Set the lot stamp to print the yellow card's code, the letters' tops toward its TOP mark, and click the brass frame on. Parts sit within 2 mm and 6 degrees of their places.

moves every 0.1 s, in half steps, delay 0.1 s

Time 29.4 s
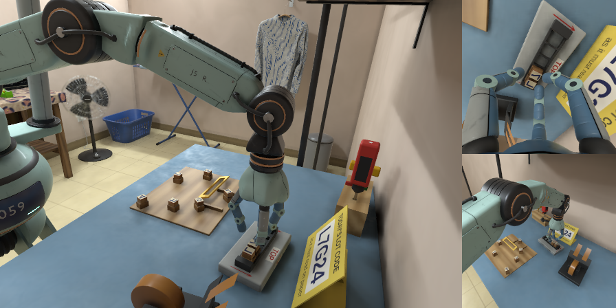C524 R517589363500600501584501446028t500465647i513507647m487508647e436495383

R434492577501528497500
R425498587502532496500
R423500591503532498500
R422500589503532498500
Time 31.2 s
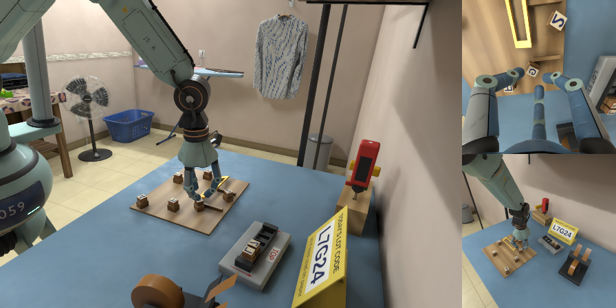C524 R486594402506600504551500414028t500465647i513507647m487508647e422468398

R499526503
R500530500
R500526500
R500518500
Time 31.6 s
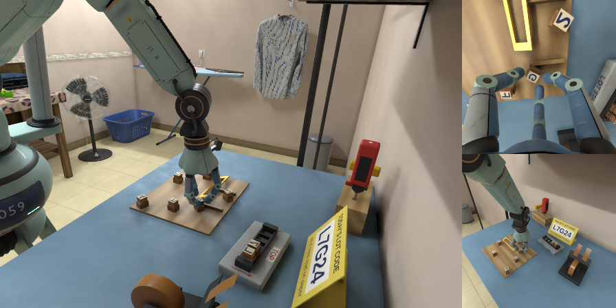C524 R486600402505600504551500414028t500465647i513507647m487508647e425472398

R500508500
hold
hold
Rt500509500i496498500m504497500
hold
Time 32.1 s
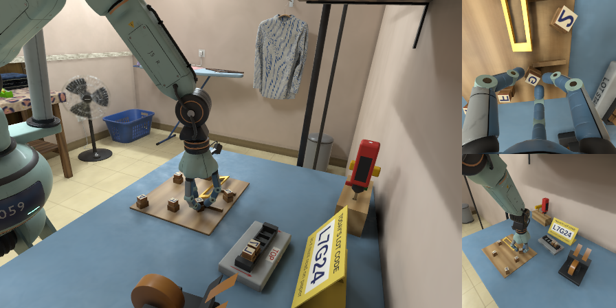C524 R486601402506600504551500414026t500466647i513507647m487508647e425472398

Rt500509499i496498500
Ri496498499m504498499
Rt500506499i495496499m504498500
Rt500508498m504497500
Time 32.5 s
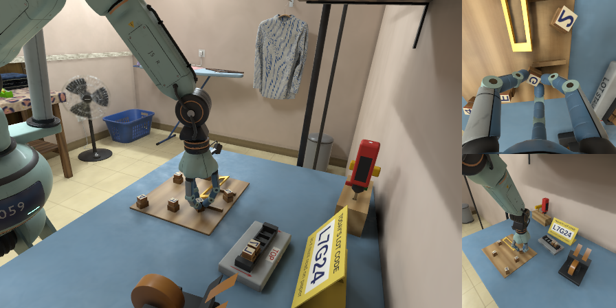C524 R486601402506600504551500414016t500473647i508506647m491506647e425472398

Rt500510498i495495498m503496500
R500502500t500511497i495494497m504494499
R500502500t500511497i495493496m504492497
Rt500512495i496492496m504491496
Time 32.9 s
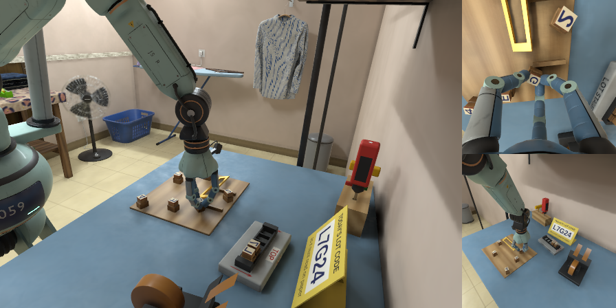C524 R486601402506600504551500414014t500474648i507506648m492506649e425472398

hold
hold
R500496500
R500488500500498500500
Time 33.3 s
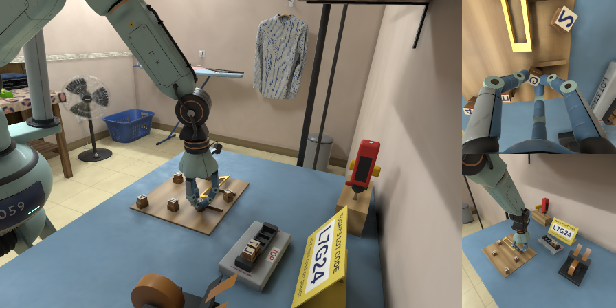C524 R486600402506600504551500414013t500474647i507505647m492506648e425472398

R500470500
R502454499500494500500
R506448494498482501500
R512448489496468500500
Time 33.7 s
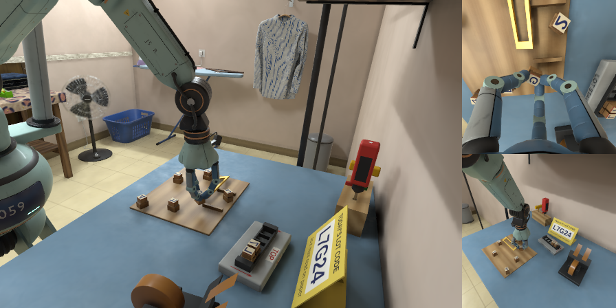C524 R486592401505600504557500418013t500474647i507505647m492506648e421468398

R516460484496450500500
R520476479496434500500
R523492475496426500500
R524498474493422500500
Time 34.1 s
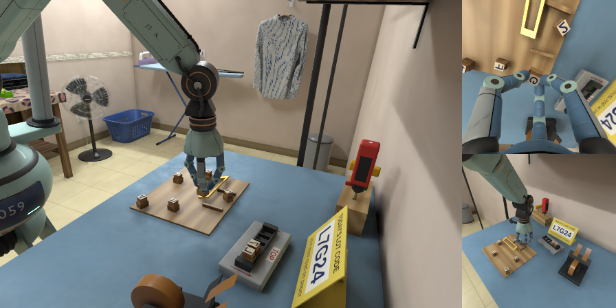C524 R490586397504600503588498452013t500474647i507505647m492506648e421467397

R526500473493420500500
R527500475494420501500
R525500476494420501500
R524500474496420500500
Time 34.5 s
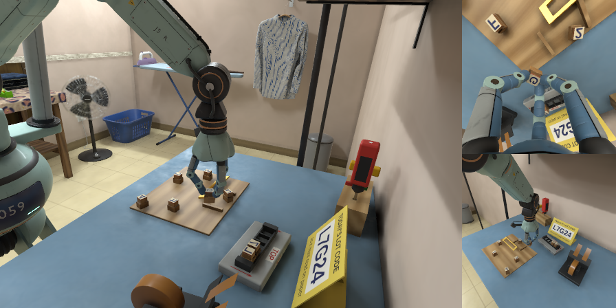C524 R496586391503600500599497511013t500474647i507505647m492506648e424471395

R524500474497422502500
R524500474495420503500
R525500476495420503500
R525500476497422502500
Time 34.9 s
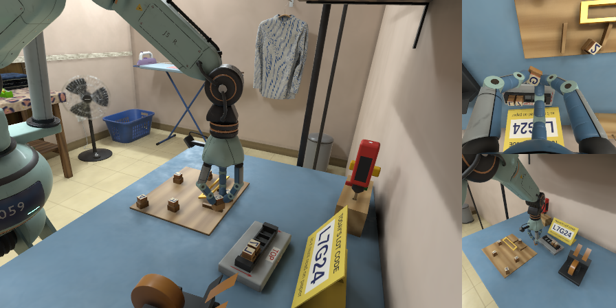C524 R501586386501600499576500565013t500474647i507505647m492506648e428476393

R524500474497422502500
R524500474497420502500
R524500474497418502500
R524500474498420504500
